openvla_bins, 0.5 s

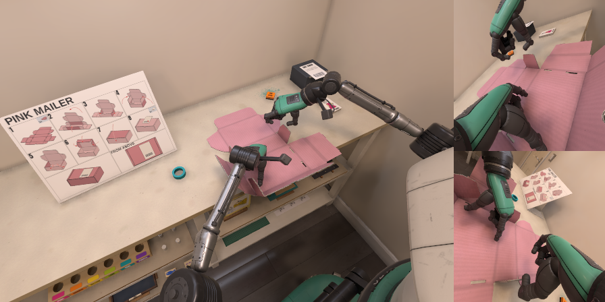R 188 -95 837, -7 52 85, -100 -8 -3, 29, tips 16 16 107, 16 78 108, 6 44 74, -10 40 66, -21 39 60. L 123 58 805, 21 62 75, -20 78 -59, 75, tips 15 16 120, 16 -104 124, 6 -44 74, -10 -40 66, -21 -39 60. Base. Camera 678, -5 -63 -77

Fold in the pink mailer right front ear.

162 160 107 122 140 146 76 128 128 128 128 128 128 128 128 128 128 128 128 128 128 128 128 128 128 128 128 128 158 128 128 128 128 128 128 128 128 128 128 128 128 128 128 128 128 128 128
